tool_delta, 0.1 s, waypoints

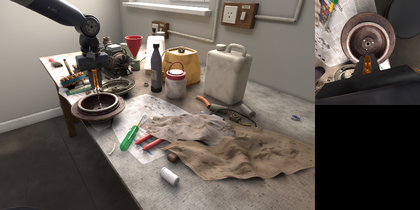R -244 330 745, 0 100 0, -85 0 -53, 19. Base. Camera 461, 0 49 87, 100 0 0

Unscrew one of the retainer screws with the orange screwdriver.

R500500499500500609481 B500500500
